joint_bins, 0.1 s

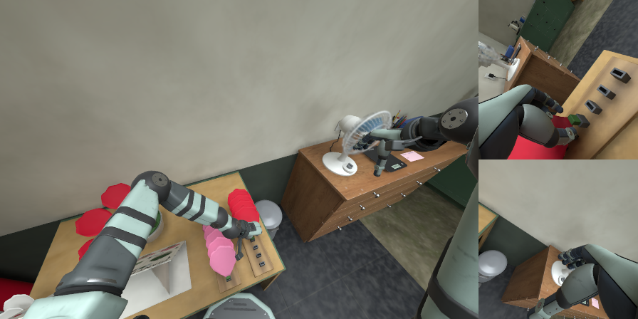R joints 161 -16 -55 114 -55 -20 -4, 454 -332 520, 0 0 -100, 100 0 0, 81, tips 13 -10 103, 18 89 104, 3 90 105, -11 90 102. L joints 86 9 44 100 9 25 -83, 398 -48 85, 8 5 -100, -37 93 1, 18, tips 13 -18 105, 12 -60 105, 6 -37 62, -8 -34 55. Torso joints 838. Base. Camera 136 2 824, 71 2 -71, 3 -100 0

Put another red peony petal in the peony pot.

128 128 128 128 128 128 128 255 128 128 128 128 128 128 128 128 128 128 128 128 124 126 126 123 125 127 126 39 128 127 128 128 129 128 128 128 128 128 128 128 128 128 128 128
